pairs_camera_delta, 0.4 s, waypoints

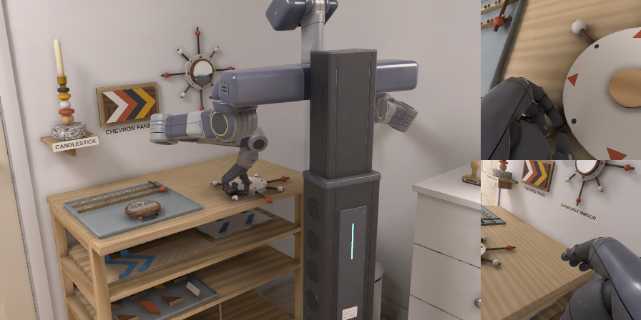R 358 -144 1909, -50 87 -5, -85 -47 23, 96, tips 15 -12 123, 21 106 124, 4 106 125, -13 107 122, -28 104 102. L -7 130 1646, 21 94 29, 93 -10 -35, 2, tips 17 -35 106, 18 -60 108, 7 -43 69, -10 -40 60, -21 -39 55. Base. Camera 580, -3 -96 -27

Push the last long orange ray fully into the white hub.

R: position x=+0 y=+0 z=+0 | L: position x=-8 y=-41 z=-10 rotation rx=+0.0 ry=-1.0 rz=-0.3 thumb thumb_x=+0 thumb_y=+1 thumb_z=+0 index index_x=+0 index_y=+1 index_z=+0 middle middle_x=+0 middle_y=+0 middle_z=+3 ring ring_x=+0 ring_y=+0 ring_z=+3 little little_x=+0 little_y=+0 little_z=+3
